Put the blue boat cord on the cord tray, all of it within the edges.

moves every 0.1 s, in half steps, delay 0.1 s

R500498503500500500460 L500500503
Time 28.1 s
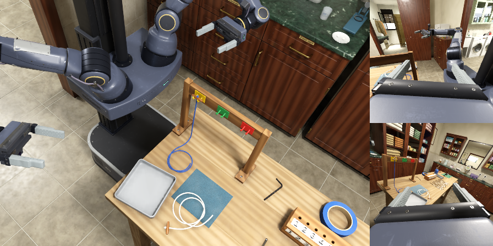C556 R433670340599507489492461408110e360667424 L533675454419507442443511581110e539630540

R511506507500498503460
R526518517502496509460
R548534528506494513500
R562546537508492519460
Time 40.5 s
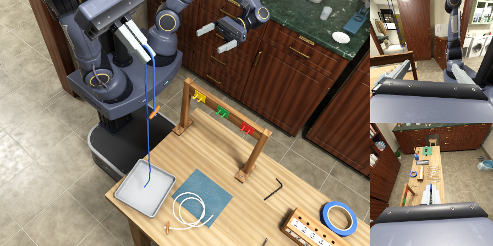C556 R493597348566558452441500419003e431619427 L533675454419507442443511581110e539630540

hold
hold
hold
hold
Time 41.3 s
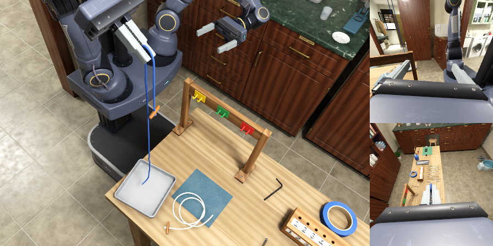C556 R493597348566558452441500419003e431619427 L533675454419507442443511581110e539630540

hold
hold
hold
hold
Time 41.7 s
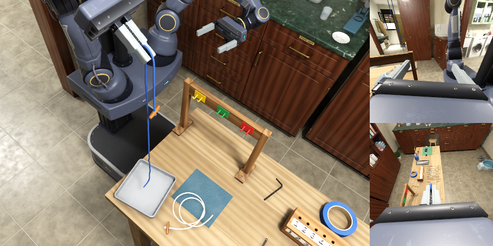C556 R493597348566558452441500419003e431619427 L533675454419507442443511581110e539630540

hold
hold
hold
hold
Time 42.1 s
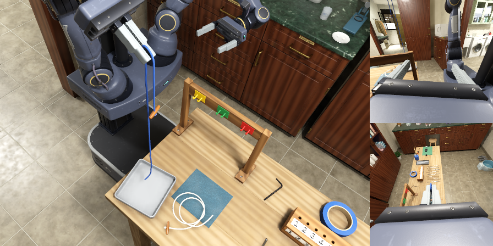C556 R493597348566558452441500419003e431619427 L533675454419507442443511581110e539630540

hold
hold
hold
hold
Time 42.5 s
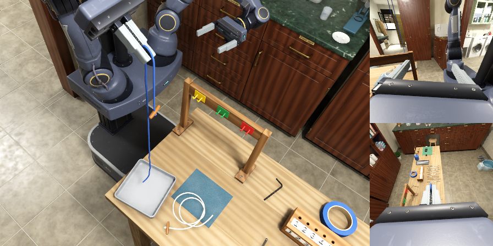C556 R493597348566558452441500419003e431619427 L533675454419507442443511581110e539630540

hold
hold
hold
hold
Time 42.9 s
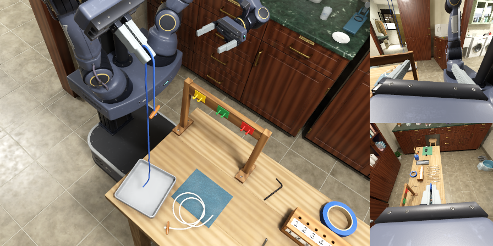C556 R493597348566558452441500419003e431619427 L533675454419507442443511581110e539630540

hold
hold
hold
hold
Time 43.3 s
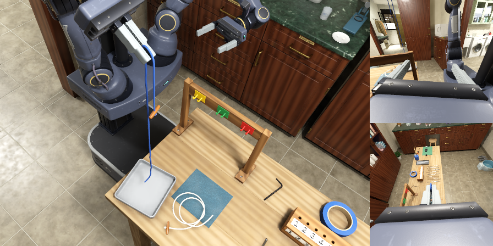C556 R493597348566558452441500419003e431619427 L533675454419507442443511581110e539630540

hold
hold
hold
hold
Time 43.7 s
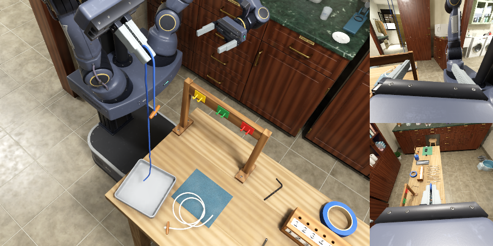C556 R493597348566558452441500419003e431619427 L533675454419507442443511581110e539630540

hold
hold
hold
hold
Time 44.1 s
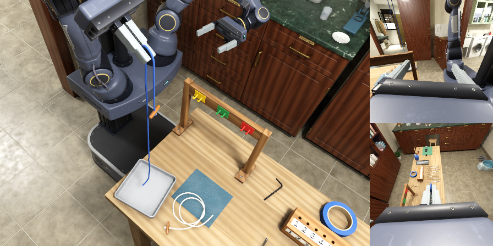C556 R493597348566558452441500419003e431619427 L533675454419507442443511581110e539630540

hold
hold
hold
hold
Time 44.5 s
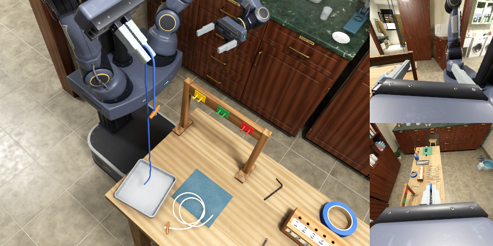C556 R493597348566558452441500419003e431619427 L533675454419507442443511581110e539630540

hold
hold
hold
hold
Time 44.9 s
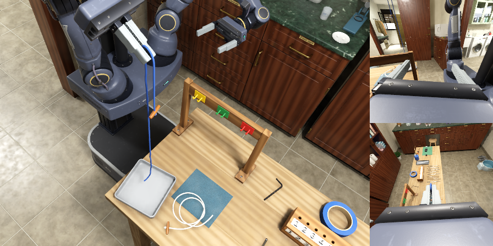C556 R493597348566558452441500419003e431619427 L533675454419507442443511581110e539630540

R495508504
R497520505
R496524508
R498526507
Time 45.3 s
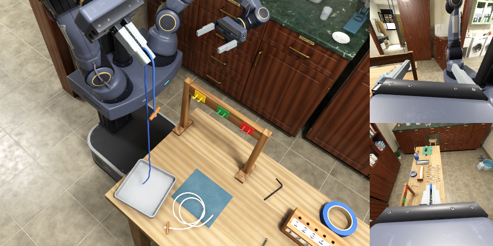C556 R492600348566557452441500419003e424619427 L533675454419507442443511581110e539630540

R498526507
R493524511501498502500e486498521
R489518511e498496532
R486518508
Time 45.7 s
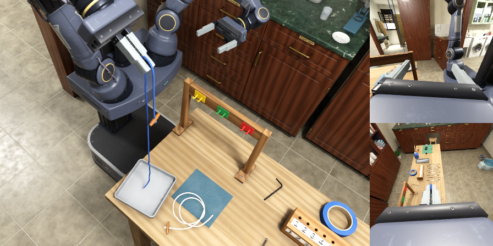C556 R492606350566558452442500419003e420619431 L534675454419507442443511581110e539630540

R486518508
R487520510
R487520510e514496534
R478534505501498502500e521496540
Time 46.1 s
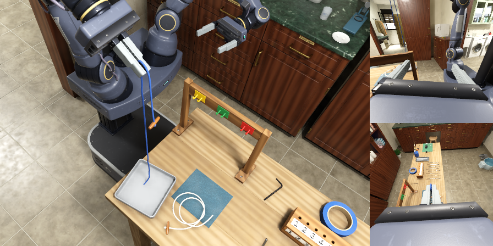C556 R489610351566558452442500419003e422618440 L533675454419507442443511581110e539630540

R465556494502498503500e528496542
R464572480504498505500e534496530
R472578468504498505500e532498508
R487578461504498505500
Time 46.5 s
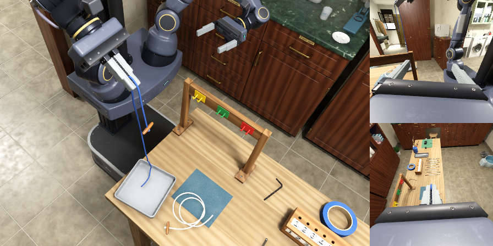C556 R483624348565561454443500418003e429617445 L533675454419507442443511581110e539630540

R500578462502498506500
R511580466502498506500
R522580470504500505500
R531578478504498505500e482504464
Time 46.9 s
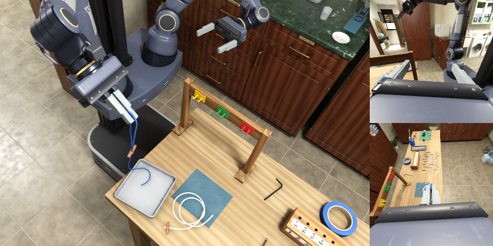C556 R485641340563564457444500417003e428617438 L533675454419507442443511581110e539630540

R535574490502498506500e478504466
R538578503502498506500
R538578516504498505500
R531578526504498505500
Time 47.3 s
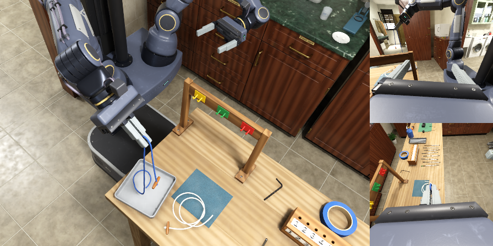C556 R492657338561568459445499416003e425618433 L533675454419507442443511581110e539629540

R524578534504498505500
R514578540504498505500e500500510
R499576541e498498514
R487576538501498502500e496498514
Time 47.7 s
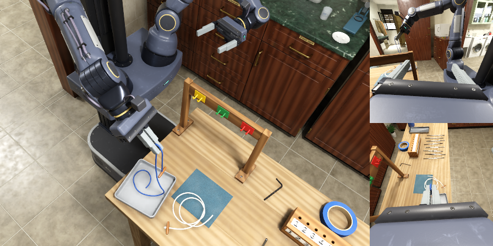C556 R498677345559571462447500415003e425618434 L534675454419507442443511581110e539630540

R476578531501498502500e491500505
R469582519501498502500
R467582503501498502500
R470582491
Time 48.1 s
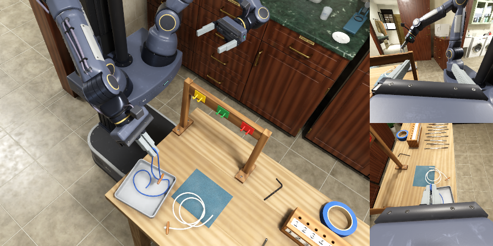C556 R494692351559572463448500415003e423618434 L533675454419507442443511581110e539630540

R478580482500498500500
R490578480
R498574478500498500500
R505570483
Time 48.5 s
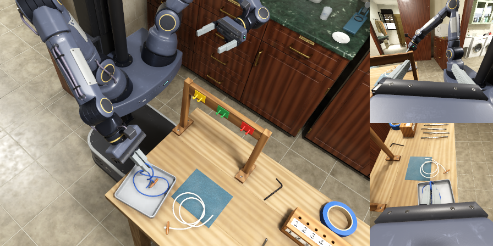C556 R489712346560572465449500414003e412626413 L534675454419507442443511581110e539630540

R510564490
R510556497498498501500
R507552499
R504548499
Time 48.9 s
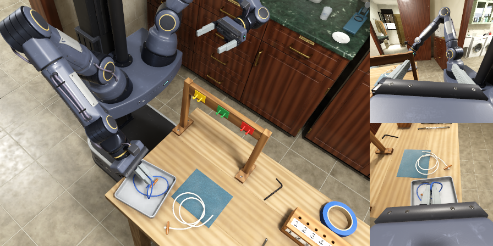C556 R492727344560572466451500413003e410633399 L533675454419507442443511581110e539630540

R504546502
R501542504
R500536503500498500500
R498524501
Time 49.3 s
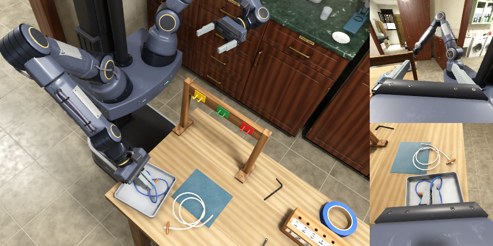C556 R493737344560572466451500413003e410639392 L533675454419507442443511581110e539630540

R498508501
hold
hold
hold
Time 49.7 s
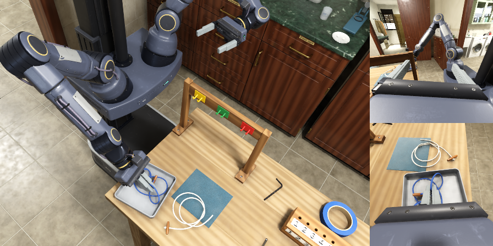C556 R493739344560572466451500413003e410640391 L533675454419507442443511581110e539630540

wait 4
R500498500499500498527
hold
hold
hold
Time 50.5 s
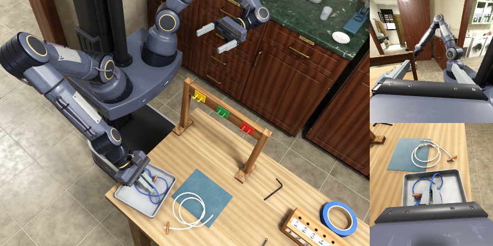C556 R493739344561572466451500413019e410640390 L533675454419507442443511581110e539630540

hold
hold
hold
hold
R489484509
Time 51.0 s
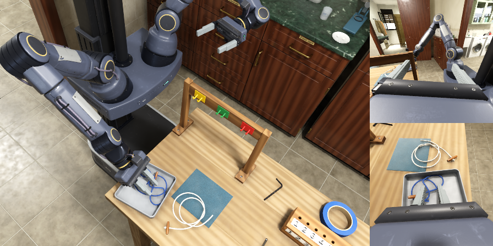C556 R493739344561572466451500413030e410640390 L533675454419507442443511581110e539630540

R477466516
R463448521
R457442523
R460448521
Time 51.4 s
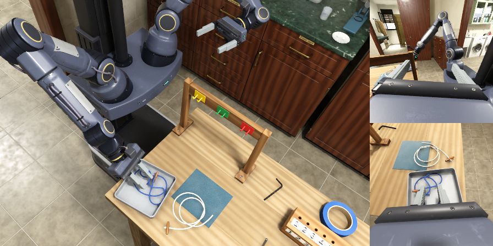C556 R486729348560572465451499413030e404634402 L533675454419507442443511581110e539630540

R471460518
R476464514
R477464513
R477464516
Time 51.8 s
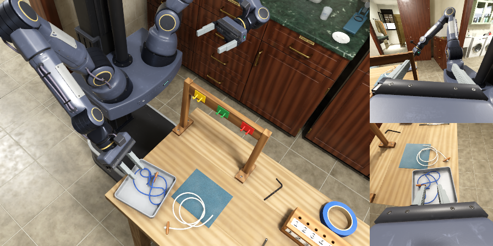C556 R480721351560572466451499413030e401630414 L533675454419507442443511581110e539630540

R477466516
R476466514e477498541
R476466514e466506537
R474462515e463510540
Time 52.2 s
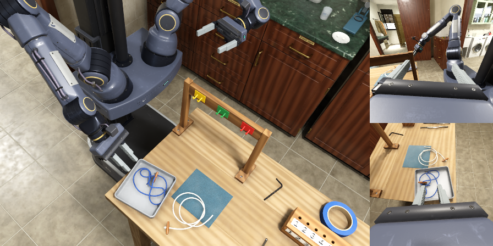C556 R475714354560572466451499413030e396629424 L533675454419507442443511581110e539630540

R468452518e458512551
R462444520e457514559
R468454518e469514548
R478468515e478512533
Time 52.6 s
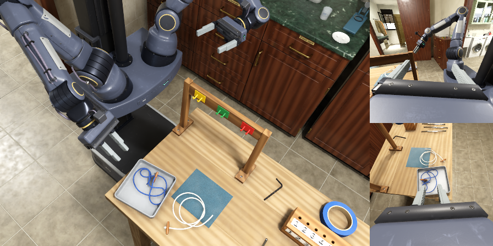C556 R468703358560572465451499413030e388631435 L533675454419507442443511581110e539630540

R491484507
hold
hold
hold
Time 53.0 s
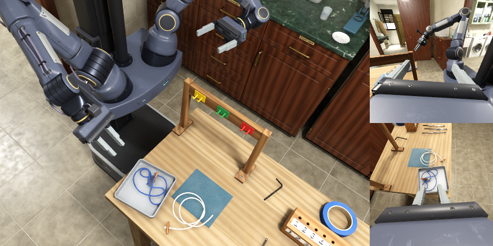C556 R466701359561572466451500413030e386632437 L533675454419507442443511581110e539630540

hold
hold
hold
hold
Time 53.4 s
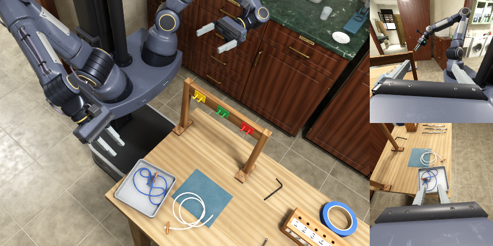C556 R466701359561572466451500413030e386632437 L533675454419507442443511581110e539630540

hold
hold
hold
hold
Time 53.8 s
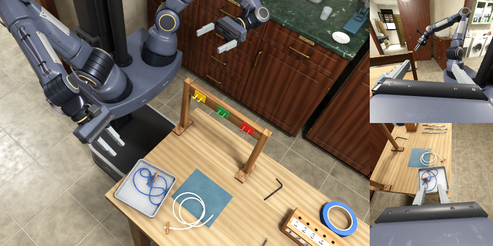C556 R466701359561572466451500413030e386632437 L533675454419507442443511581110e539630540

done
